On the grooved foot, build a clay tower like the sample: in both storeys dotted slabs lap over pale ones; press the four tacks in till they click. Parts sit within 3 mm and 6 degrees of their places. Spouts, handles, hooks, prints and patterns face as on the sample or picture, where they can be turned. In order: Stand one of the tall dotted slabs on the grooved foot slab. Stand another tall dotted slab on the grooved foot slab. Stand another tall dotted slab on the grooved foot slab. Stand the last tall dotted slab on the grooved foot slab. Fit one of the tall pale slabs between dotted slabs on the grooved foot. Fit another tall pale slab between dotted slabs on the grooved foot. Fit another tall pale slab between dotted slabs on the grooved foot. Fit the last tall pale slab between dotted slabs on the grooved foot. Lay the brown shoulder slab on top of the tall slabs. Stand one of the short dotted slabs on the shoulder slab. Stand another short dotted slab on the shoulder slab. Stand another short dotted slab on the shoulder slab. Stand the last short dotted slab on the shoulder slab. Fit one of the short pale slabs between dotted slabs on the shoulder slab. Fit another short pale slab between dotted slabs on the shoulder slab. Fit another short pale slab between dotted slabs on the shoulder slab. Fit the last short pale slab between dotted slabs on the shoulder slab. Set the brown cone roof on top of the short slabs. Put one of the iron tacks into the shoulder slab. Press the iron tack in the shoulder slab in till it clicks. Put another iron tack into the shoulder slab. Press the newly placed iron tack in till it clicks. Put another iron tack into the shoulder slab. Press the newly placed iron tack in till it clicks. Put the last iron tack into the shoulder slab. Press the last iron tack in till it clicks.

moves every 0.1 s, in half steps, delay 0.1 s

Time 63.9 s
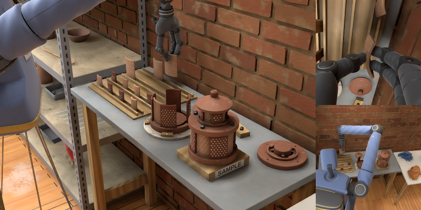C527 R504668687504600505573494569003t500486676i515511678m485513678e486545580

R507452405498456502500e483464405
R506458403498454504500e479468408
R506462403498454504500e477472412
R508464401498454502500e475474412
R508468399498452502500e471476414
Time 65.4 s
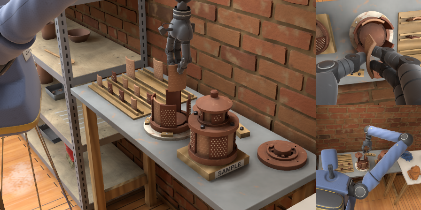C527 R511650606493600501455496589003t500486676i515511678m485513678e465531513

R499518492498494500500
hold
R496498502
hold
hold
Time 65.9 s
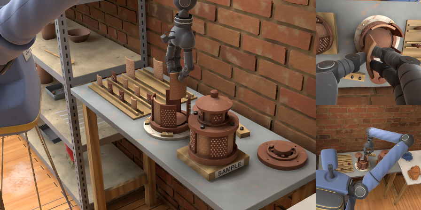C527 R511655602493600499449497586003t500486676i515511678m485513678e466533511

hold
R498516502
R500538502500502500500e529546487
R500556500e540568480
R502564498e535560487
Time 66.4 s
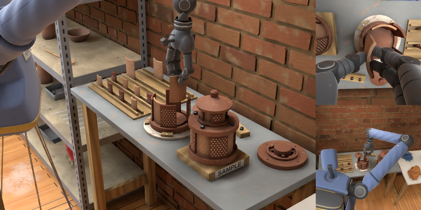C527 R511659603493600499449497586003t500486676i515511678m485513678e468537510

R500560498e525542493
R498552498500500500500e520534498
R498540498e516528496
R500534498e512522495
R500524500
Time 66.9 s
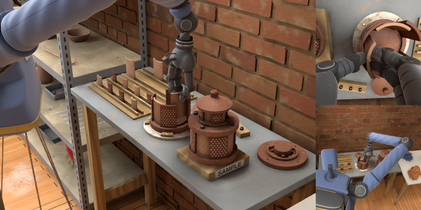C527 R512675601492600500449496586003t500486676i515511678m485513678e476548509

R498516500
R498510500
R498508500
R498506502e507518493
R498502504e509524491
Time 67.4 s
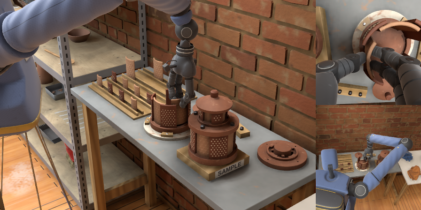C527 R512680601492600500449496586003t500486676i515511678m485513678e477550509

R502498504500496500500e509524491
R502498504502492500500e509526491
R498502502504494498500
R496502498506498495500
R493506495508500495500
